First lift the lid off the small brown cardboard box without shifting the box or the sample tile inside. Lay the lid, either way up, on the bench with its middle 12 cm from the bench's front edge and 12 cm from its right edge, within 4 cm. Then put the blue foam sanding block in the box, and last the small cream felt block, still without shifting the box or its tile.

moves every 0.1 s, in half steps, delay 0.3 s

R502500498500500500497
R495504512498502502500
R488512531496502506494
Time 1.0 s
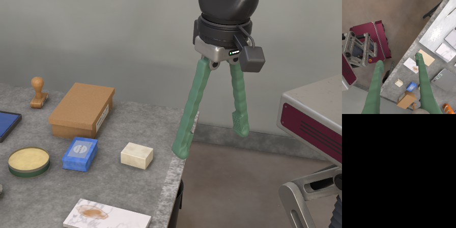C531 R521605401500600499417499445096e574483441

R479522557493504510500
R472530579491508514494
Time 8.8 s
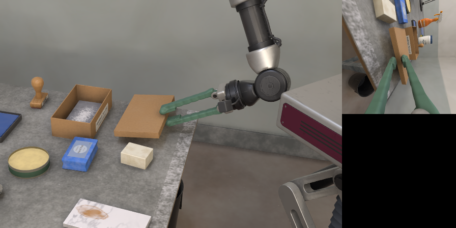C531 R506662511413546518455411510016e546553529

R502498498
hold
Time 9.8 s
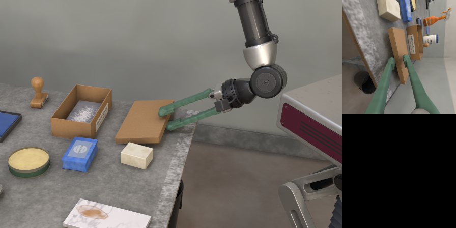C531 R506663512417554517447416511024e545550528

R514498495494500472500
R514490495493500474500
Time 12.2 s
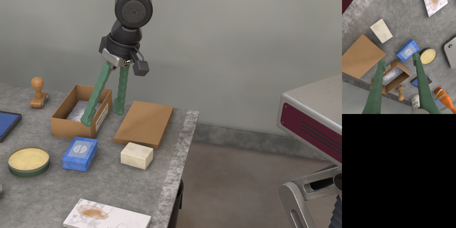C531 R469648485477597500439485422085e540512481

R475502479505466486504
R477512481505468484500
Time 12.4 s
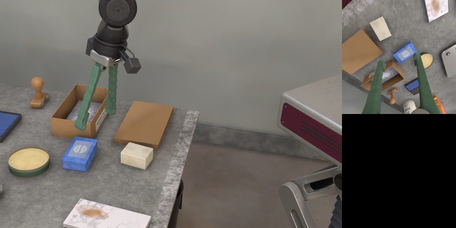C531 R466648483483599498449489415090e538515483

R479524483505468484500
R489532489505474490500e469576518
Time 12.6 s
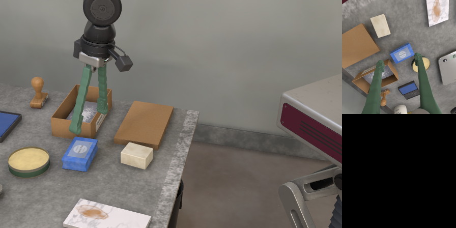C531 R463648481489599497460493409095e535519484

R496534494504480494500
R502522496502490496500
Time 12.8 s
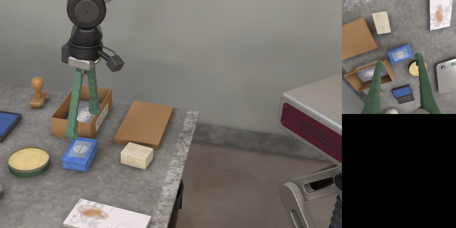C531 R460650479495600498471497404096e532525484

R500508496
hold
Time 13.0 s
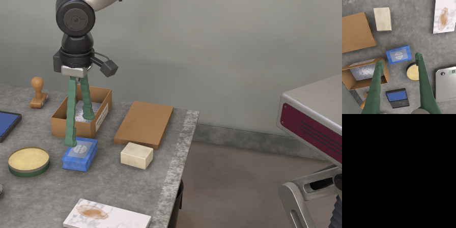C531 R459654479499600499480499402096e529531484

hold
hold
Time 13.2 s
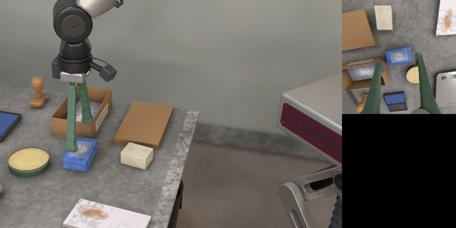C531 R459656478501600500483500401096e528534484

hold
R502510498
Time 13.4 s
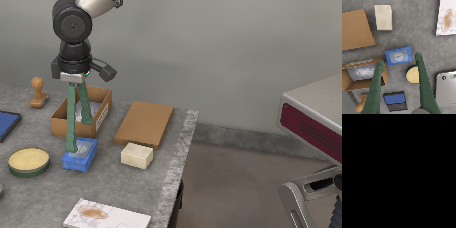C531 R459656478501600500483500401096e528534484

R500524498500500502500
R500530496
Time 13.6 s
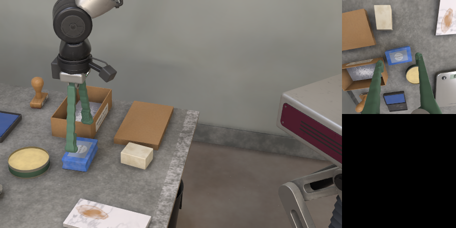C531 R459656478501600500483500401096e528534484

R502530496
R502530498
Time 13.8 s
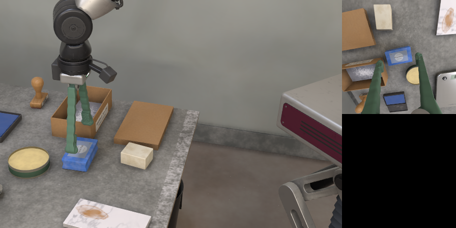C531 R459658478500600500483500401096e527535484

R502530498
R502524496
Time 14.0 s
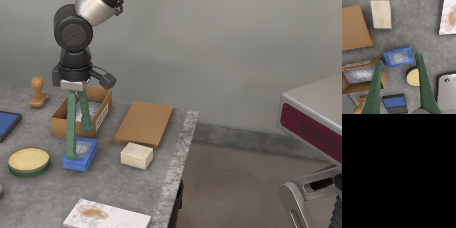C531 R459661478500600500483500401096e527537484

R502514496
R502506498
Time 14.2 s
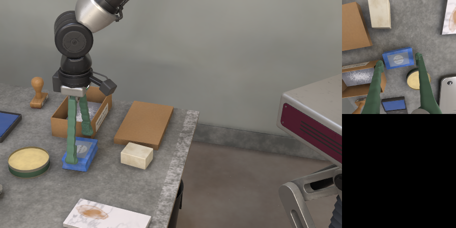C531 R459665478500600500483500401096e526539484

hold
hold
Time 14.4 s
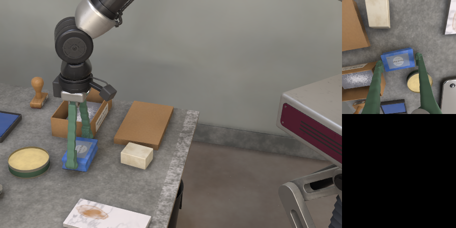C531 R459667478500600500483500401096e525541484

R502498498500500500484
hold
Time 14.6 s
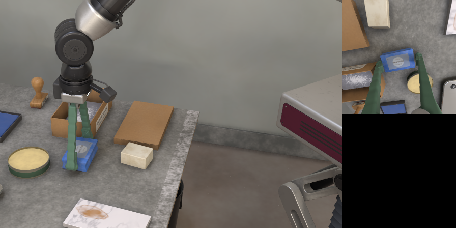C531 R459668478500600500483500401096e525542483

hold
hold
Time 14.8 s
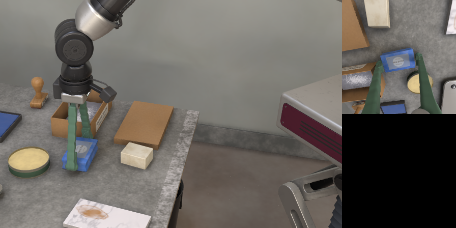C531 R459668478500600500483500401095e525542484

R504494498
R504470498
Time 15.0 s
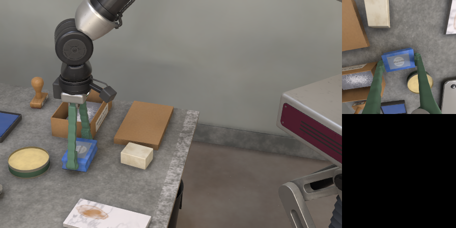C531 R458668478500600500483500401086e525542484

R502442500
R502422506
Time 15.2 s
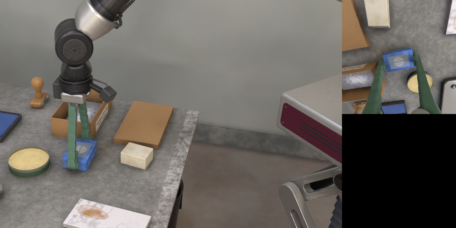C531 R459668478500600500483500401082e525542484

R501418520500502500500
R497438554
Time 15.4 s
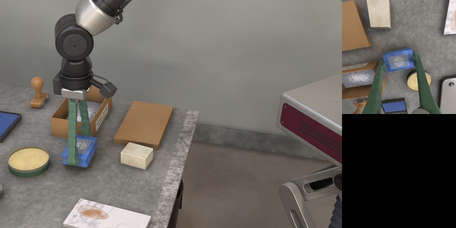C531 R459664478500600500483500401081e525540484

R497468586
R494490602500502500500
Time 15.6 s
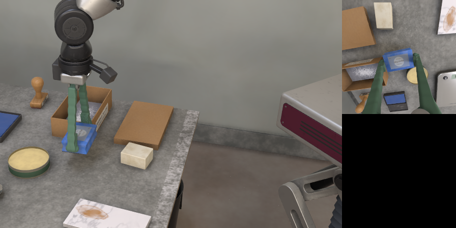C531 R459655480499600500483500401081e528535484

R494498606
R496500606
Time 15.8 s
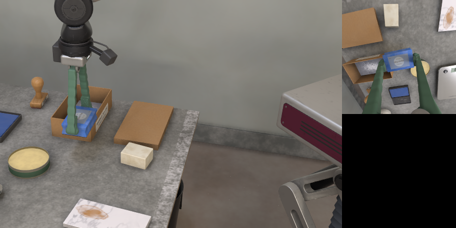C531 R458649487499600500482500402081e530531487

R496504600500502500500
R498510580
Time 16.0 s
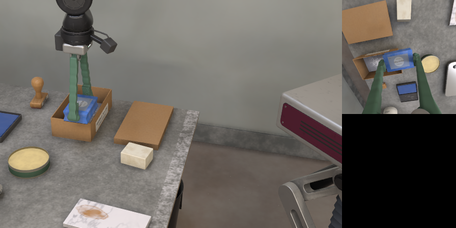C531 R457649499499600500481500402081e531532493

R501516556
R501510526502500500500
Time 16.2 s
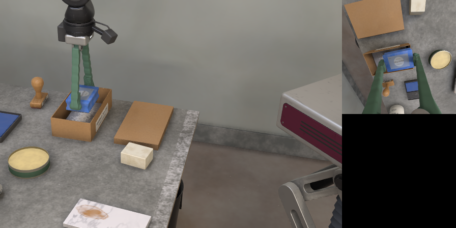C531 R456649511500600499481499402081e532535499

R502502506
hold
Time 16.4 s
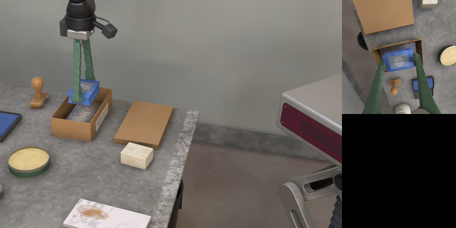C531 R456651519500600499480499402081e533539504

hold
R502510502502500500500
